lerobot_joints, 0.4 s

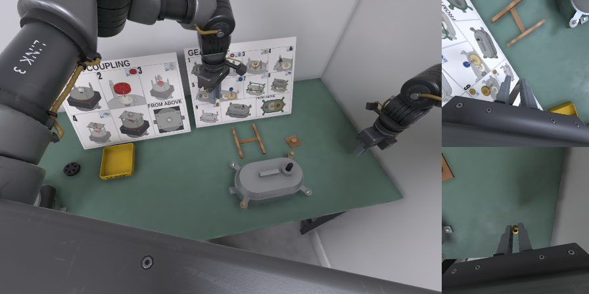R joints 92 39 -121 78 -61 7 -81, 570 -390 83, 0 0 -100, 52 -86 0, 12. L joints 103 5 -126 68 -61 25 -137, 626 131 183, 0 0 -100, -93 37 0, 20. Torso joints 846. Base. Head 11 57. Camera 118 13 678, 53 10 -84, 19 -98 0
{"right_j1.pos": 92.0, "right_j2.pos": 39.4, "right_j3.pos": -121.0, "right_j4.pos": 78.5, "right_j5.pos": -61.1, "right_j6.pos": 7.1, "right_j7.pos": -80.7, "right_grip.pos": 11, "left_j1.pos": 103.1, "left_j2.pos": 5.3, "left_j3.pos": -126.3, "left_j4.pos": 68.0, "left_j5.pos": -61.5, "left_j6.pos": 25.0, "left_j7.pos": -136.8, "left_grip.pos": 18, "t1.pos": 845.6, "forward.pos": 0.0, "left.pos": 0.0, "turn_left.pos": 0.0, "pan.pos": 10.9, "tilt.pos": 57.2}

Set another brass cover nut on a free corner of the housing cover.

{"right_j1.pos": 95.5, "right_j2.pos": 41.1, "right_j3.pos": -117.9, "right_j4.pos": 104.3, "right_j5.pos": -65.4, "right_j6.pos": -1.8, "right_j7.pos": -61.9, "right_grip.pos": 0, "left_j1.pos": 103.2, "left_j2.pos": 5.4, "left_j3.pos": -126.3, "left_j4.pos": 68.1, "left_j5.pos": -61.5, "left_j6.pos": 25.0, "left_j7.pos": -136.8, "left_grip.pos": 18, "t1.pos": 844.4, "forward.pos": 0.0, "left.pos": 0.0, "turn_left.pos": 0.0, "pan.pos": 10.8, "tilt.pos": 57.2}
